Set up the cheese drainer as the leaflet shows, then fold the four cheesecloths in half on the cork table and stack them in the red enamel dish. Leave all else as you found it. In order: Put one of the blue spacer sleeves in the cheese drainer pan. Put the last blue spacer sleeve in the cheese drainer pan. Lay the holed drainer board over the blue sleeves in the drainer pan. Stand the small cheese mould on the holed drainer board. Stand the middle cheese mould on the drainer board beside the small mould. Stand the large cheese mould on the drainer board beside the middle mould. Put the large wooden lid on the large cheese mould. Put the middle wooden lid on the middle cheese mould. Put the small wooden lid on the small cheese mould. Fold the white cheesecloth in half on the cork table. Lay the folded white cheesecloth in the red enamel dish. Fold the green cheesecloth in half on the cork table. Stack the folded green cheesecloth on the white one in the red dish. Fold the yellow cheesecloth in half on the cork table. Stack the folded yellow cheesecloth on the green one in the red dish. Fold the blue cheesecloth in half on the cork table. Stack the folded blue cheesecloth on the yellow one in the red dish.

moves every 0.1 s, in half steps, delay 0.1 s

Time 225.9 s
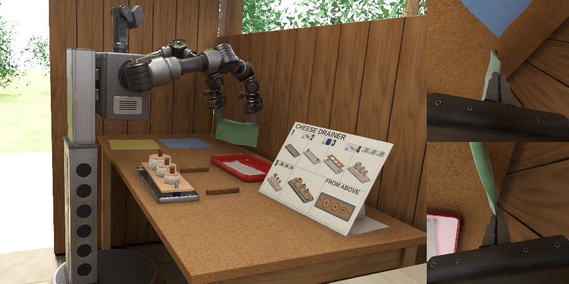C511 R557576740520594528554466577002e508497672 L512576772520594528554466577002e450488785

L501498497 B500500432
R499498498 B500500430
B500500428
B500500430
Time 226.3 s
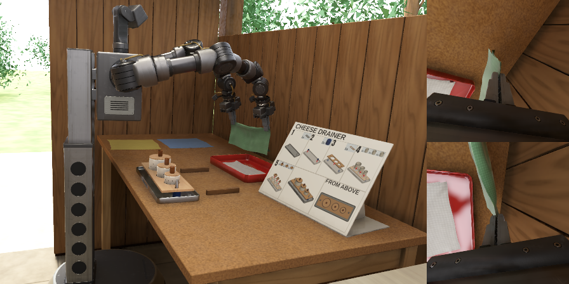C511 R566576702525594523569466564002e505496647 L529576742525594523569466564002e470488769

R499500498 B500500436
B500500443
R499500503 B500500453
B500500465
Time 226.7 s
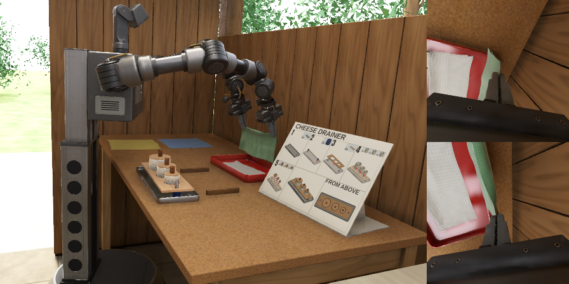C511 R568576670529594519579466551002e496496623 L538576716529594519579466551002e487488749

R500498504 L497500503 B500500480
R500498504 L498500505
R500498506
L500500504
